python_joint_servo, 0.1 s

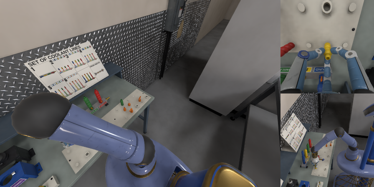R joints -43 32 -22 111 18 41 -51, 450 182 58, -1 0 -100, 50 87 0, 17, tips 0 -15 146, 15 9 146, -14 8 146. Torso joints 531. Base. Camera -9 90 729, 43 -52 -74, -77 -64 0
arm.servo_j([-0.742, 0.557, -0.384, 1.939, 0.319, 0.709, -0.883])
arm.gripper.move(0.017)
arm.move_thumb(0.000, -0.015, 0.146)
arm.move_index(0.015, 0.009, 0.146)
arm.move_middle(-0.014, 0.008, 0.146)
torso.move(0.531)
base.move(0.000, 0.000, 0.000)

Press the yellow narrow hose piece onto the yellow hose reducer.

arm.servo_j([-0.772, 0.540, -0.421, 1.935, 0.328, 0.736, -0.890])
arm.gripper.move(0.001)
arm.move_thumb(0.000, 0.003, 0.136)
arm.move_index(-0.010, -0.005, 0.129)
arm.move_middle(0.008, -0.005, 0.131)
